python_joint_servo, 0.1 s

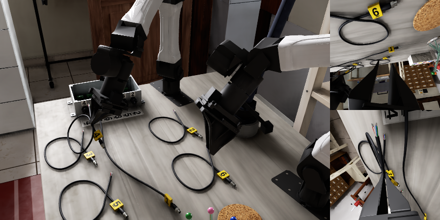R joints 29 0 122 28 100 -56, 404 -184 74, 52 9 -85, -85 16 -50, 4. L joints 66 -22 130 47 124 27, 229 120 110, 66 -9 -75, 42 87 26, 26. Camera 649 547 603, -46 -69 -55, -84 55 1
right.servo_j([0.507, 0.006, 2.122, 0.490, 1.747, -0.972])
right.gripper.move(0.004)
left.servo_j([1.144, -0.386, 2.271, 0.813, 2.168, 0.464])
left.gripper.move(0.026)

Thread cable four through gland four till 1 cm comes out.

right.servo_j([0.487, 0.012, 2.203, 0.406, 1.741, -0.992])
right.gripper.move(0.000)
